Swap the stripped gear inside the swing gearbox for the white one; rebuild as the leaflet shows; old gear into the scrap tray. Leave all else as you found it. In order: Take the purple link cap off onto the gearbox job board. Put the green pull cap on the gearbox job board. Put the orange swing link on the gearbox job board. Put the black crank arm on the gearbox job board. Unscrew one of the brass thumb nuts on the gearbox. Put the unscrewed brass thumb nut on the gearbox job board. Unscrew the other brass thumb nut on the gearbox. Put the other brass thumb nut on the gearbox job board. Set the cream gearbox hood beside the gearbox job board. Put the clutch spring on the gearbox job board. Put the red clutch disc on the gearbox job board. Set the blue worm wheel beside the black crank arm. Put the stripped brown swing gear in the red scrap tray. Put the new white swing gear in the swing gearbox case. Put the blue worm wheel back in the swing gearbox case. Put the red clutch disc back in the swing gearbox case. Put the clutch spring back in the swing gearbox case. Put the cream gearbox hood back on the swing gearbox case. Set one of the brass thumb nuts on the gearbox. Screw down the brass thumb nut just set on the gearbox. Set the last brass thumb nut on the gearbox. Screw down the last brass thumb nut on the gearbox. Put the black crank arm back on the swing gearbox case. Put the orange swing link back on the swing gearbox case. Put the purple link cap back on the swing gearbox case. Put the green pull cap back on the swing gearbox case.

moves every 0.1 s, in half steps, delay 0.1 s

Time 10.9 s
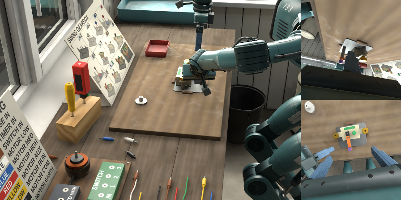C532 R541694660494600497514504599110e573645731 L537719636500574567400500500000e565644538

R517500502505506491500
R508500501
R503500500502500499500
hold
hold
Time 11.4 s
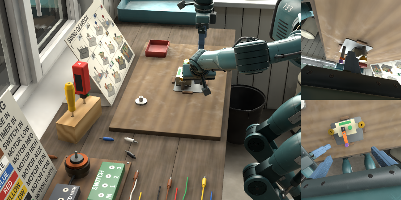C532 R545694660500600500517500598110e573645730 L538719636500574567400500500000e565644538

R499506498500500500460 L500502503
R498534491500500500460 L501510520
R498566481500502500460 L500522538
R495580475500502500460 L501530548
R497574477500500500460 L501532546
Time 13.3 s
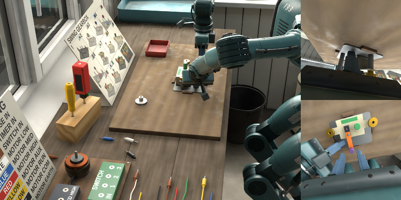C532 R544711655499600500518500598032e570654726 L538731649500573568400500501000e554648553

R498532504
R501536504500500497500
R500530503
R497520500
R497514500
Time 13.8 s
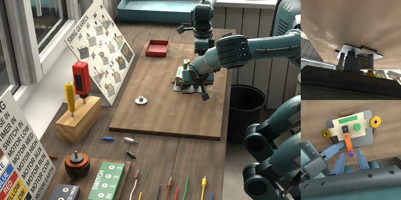C532 R544717656500600500518500598032e570658726 L538731649500573568400500501000e554648553

R498508501
hold
hold
R499500498500500500468
hold
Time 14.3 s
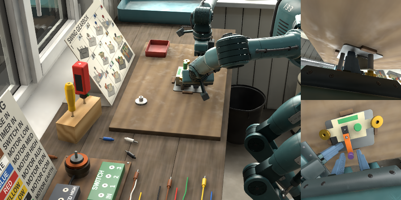C532 R544719656500600500518500598032e570659726 L538731649500573568400500501000e554648553

hold
hold
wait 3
R497496500
R497490500
R497484500
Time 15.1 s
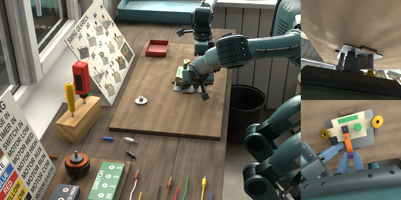C532 R544719656500600500518500598015e570659726 L538731649500573568400500501000e554648553

R498484501
R498486501
R500486500
R500490500
hold
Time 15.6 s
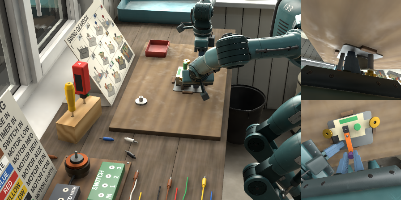C532 R544714656500600500518500598015e570657726 L538731649500573568400500500000e554648553

R498502501
Re501490502
hold
hold
hold
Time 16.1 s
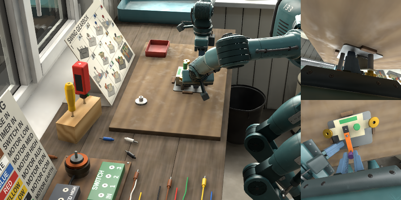C532 R544714656500600500518500598015e570655726 L538731649500573568400500500000e554648553

hold
R509502524
R521504548
R528516565
R531530573
R533540579
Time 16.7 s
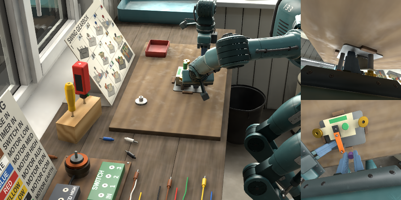C532 R548715664500600500518500598015e573656735 L538731649500573568400500501000e554648553

R535542580
R531542573
R526540564
R521544548e533512537
R514546533500500500500
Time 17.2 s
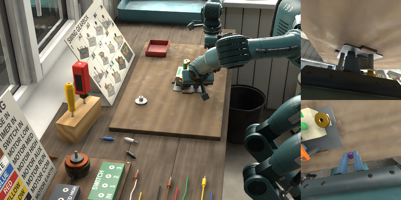C532 R556726683500600500518500598015e585661752 L538731649500573568400500501000e554648553

R505538516
R499528506
R498518501
R500514500
hold
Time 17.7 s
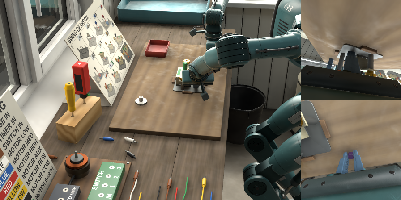C532 R558734688500600500518500598015e588665755 L538731649500573568400500500000e554648553

R497504500
hold
hold
R498504501500500500512
hold
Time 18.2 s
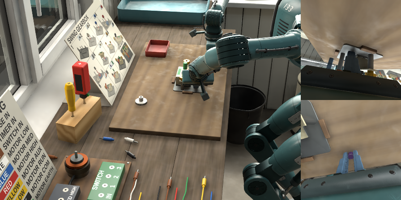C532 R558735688500600500518500598015e588665755 L538731649500573568400499500000e554648553

hold
R499502498
R499492498
R499476498
R495458497500500500503
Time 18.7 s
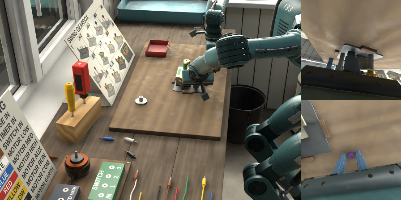C532 R558734688500600500518500598027e588665755 L538731649500573568400500500000e554648553

R486448493
R473448483
R456456469
R440460456
R428460447
